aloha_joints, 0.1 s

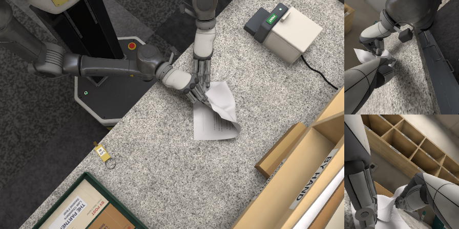R joints -6 0 -41 87 -107 -41 105, 531 25 61, 83 0 -56, 56 1 83, 0, tips 17 42 135, 19 55 136, 7 48 68, -11 47 60. L joints 63 57 -125 122 -21 -44 76, 429 169 -8, 25 18 -95, -46 89 5, 40, tips 30 -104 101, 29 -155 104, 5 -166 110, -19 -156 105. Torso joints 850. Camera 623 -233 953, -15 17 -97, 75 66 -1
[1.092, 0.995, -2.184, 2.136, -0.367, -0.771, 1.333, 0.38, 0.030, -0.104, 0.101, 0.029, -0.155, 0.104, 0.005, -0.166, 0.110, -0.019, -0.156, 0.105, -0.097, 0.003, -0.721, 1.520, -1.862, -0.714, 1.826, 0.00, 0.017, 0.042, 0.135, 0.019, 0.055, 0.136, 0.007, 0.048, 0.068, -0.011, 0.047, 0.060, 0.850]

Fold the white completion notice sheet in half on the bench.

[1.107, 0.982, -2.198, 2.138, -0.335, -0.784, 1.320, 0.36, 0.030, -0.105, 0.102, 0.031, -0.151, 0.109, 0.005, -0.165, 0.110, -0.019, -0.156, 0.105, -0.097, 0.003, -0.721, 1.520, -1.862, -0.714, 1.826, 0.00, 0.019, 0.058, 0.130, 0.021, 0.041, 0.130, 0.007, 0.048, 0.068, -0.011, 0.047, 0.060, 0.850]
